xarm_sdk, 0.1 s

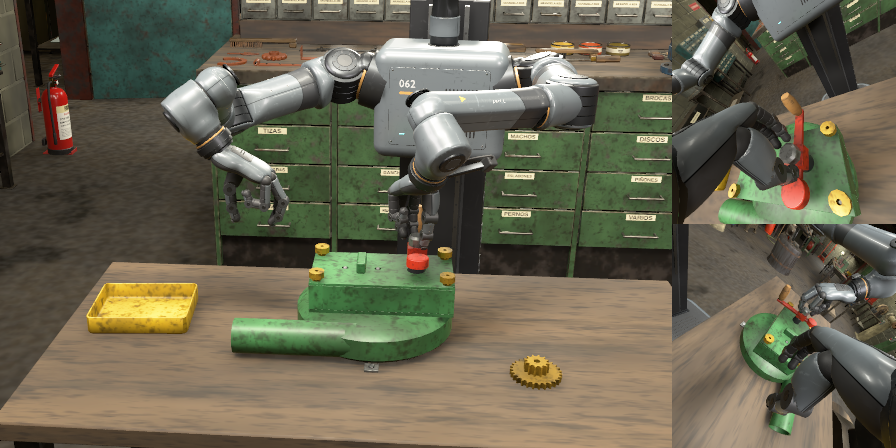R 590 -279 206, 0 0 -100, -12 99 0, 50, tips 17 13 123, 27 80 125, 6 80 124, -13 40 67. L 570 7 184, 0 0 -100, 83 56 0, 36, tips 17 -21 123, 26 -73 125, 6 -73 125, -13 -40 66. Base. Camera 1935 142 763, -91 -19 -38, -20 98 0
right.set_servo_cartesian([589.7, -279.2, 206.1, -179.9, 0.3, -173.2])
right.set_gripper_position(443)
right.move_thumb(17.0, 13.3, 123.4)
right.move_index(26.6, 80.1, 124.8)
right.move_middle(5.6, 79.7, 124.3)
right.move_ring(-13.1, 40.4, 66.5)
left.set_servo_cartesian([569.9, 6.7, 184.4, 179.9, 0.2, 124.0])
left.set_gripper_position(320)
left.move_thumb(16.8, -20.6, 123.3)
left.move_index(25.9, -73.5, 125.1)
left.move_middle(5.6, -72.9, 124.6)
left.move_ring(-13.1, -40.2, 66.4)
base.move(0.0, 0.0, 0.0)

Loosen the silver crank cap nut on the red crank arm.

right.set_servo_cartesian([589.5, -277.8, 207.0, -179.9, 0.3, -173.2])
right.set_gripper_position(447)
right.move_thumb(17.1, 13.1, 123.4)
right.move_index(26.7, 80.3, 124.8)
right.move_middle(5.6, 79.9, 124.4)
right.move_ring(-13.2, 39.7, 66.7)
left.set_servo_cartesian([569.7, 8.1, 184.7, 179.3, -0.1, 123.9])
left.set_gripper_position(324)
left.move_thumb(17.5, -21.3, 123.3)
left.move_index(25.6, -73.6, 125.0)
left.move_middle(5.6, -73.1, 123.9)
left.move_ring(-13.2, -40.2, 66.5)
base.move(0.1, 0.0, 0.0)
